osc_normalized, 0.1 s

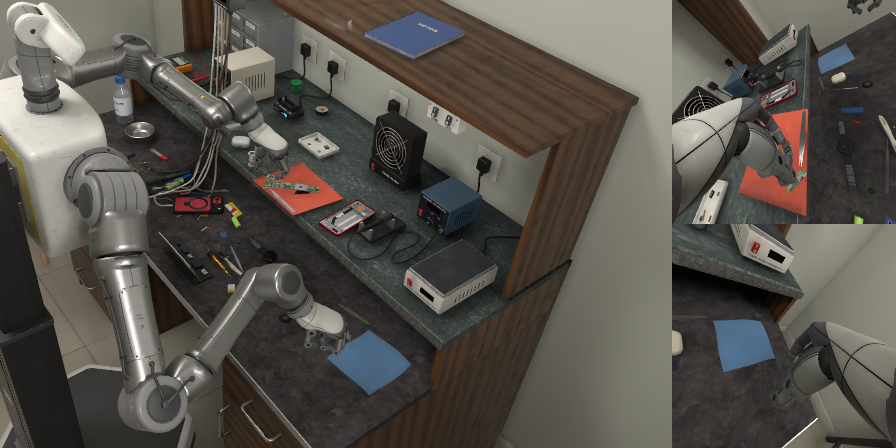R 388 -519 134, 0 0 -100, 69 -72 0, 8, tips 17 33 122, 19 68 124, 7 47 80, -11 44 71. L 610 -21 225, 5 2 -100, -46 89 -1, 9, tips 17 -33 122, 18 -68 124, 7 -48 72, -11 -45 64. Base. Camera -344 -1241 1341, 55 55 -63, 75 -65 9

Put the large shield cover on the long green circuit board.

[0.000, 0.000, 0.000, 0.000, 0.000, 0.000, 0.84, 0.000, 0.000, 0.000, 0.000, 0.000, 0.000, 0.000, 0.000, 0.000, 0.000, 0.000, 0.000, 0.067, 0.028, -0.065, -0.040, 0.020, 0.117, 1.00, 0.000, 0.000, 0.000, 0.000, 0.000, 0.000, 0.000, 0.000, 0.000, 0.000, 0.000, 0.000, 0.000, 0.000, 0.000]
